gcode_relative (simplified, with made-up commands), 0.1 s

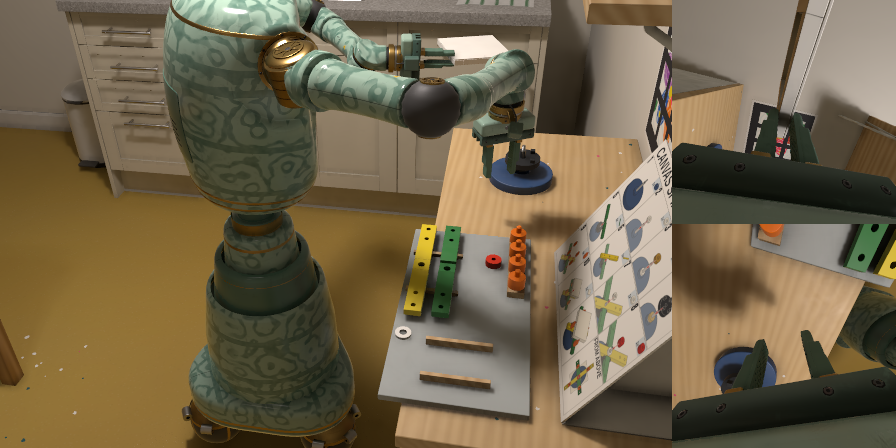R 449 -355 113, 0 0 -100, -100 6 0, 42. L 539 73 175, 94 -35 -3, 3 0 100, 15. Base. Camera -225 -1453 870, 23 79 -57, 95 -31 -5

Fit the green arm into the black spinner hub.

T1 G91 G1 X-17.2 Y-15.8 Z-0.2 A0.0 B0.1 C-2.7 S41.8
T2 G91 G1 X0.0 Y0.0 Z0.0 A0.0 B0.0 C0.0 S7.4
